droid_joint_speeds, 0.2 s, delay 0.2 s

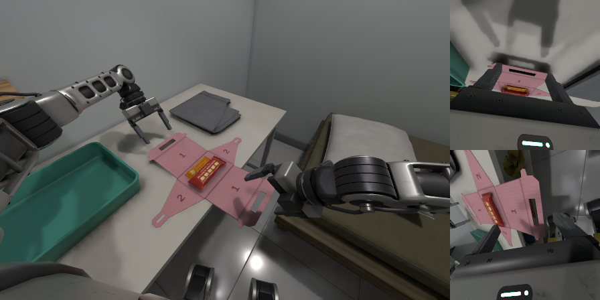R joints 83 50 -101 137 -122 51 -60, 330 -46 68, 24 53 -82, -34 -74 -58, 110. L joints 76 46 -76 47 106 -98 66, 512 354 55, -19 -43 -88, 91 -41 0, 90. Torso joints 337. Base. Head 11 46. Camera 119 16 431, 68 14 -72, 20 -98 0

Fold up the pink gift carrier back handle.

[-0.31, -0.11, 0.03, -0.17, -0.45, -0.23, 0.13, 0.00, -0.14, -0.04, 0.03, -0.01, 0.00, 0.11, -0.04, 0.18, 0.000, 0.000, 0.000, 0.00, 0.00, 0.00]
